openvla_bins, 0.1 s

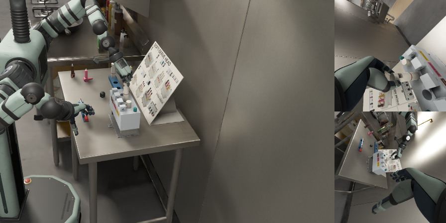R -312 41 1357, 22 69 69, 27 -72 64, 81, tips 13 -10 103, 18 89 104, 3 90 105, -11 90 102. L -189 -131 1712, 14 68 72, -63 -49 60, 12, tips 13 -20 105, 13 -52 106, 6 -38 52, -8 -36 46. Base. Camera 1954, 10 -82 -56

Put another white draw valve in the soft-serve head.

128 128 128 128 128 128 255 128 128 128 128 128 128 128 128 128 128 128 128 127 136 133 128 128 128 0 128 128 128 128 128 128 128 128 128 128 128 128 128 128 128
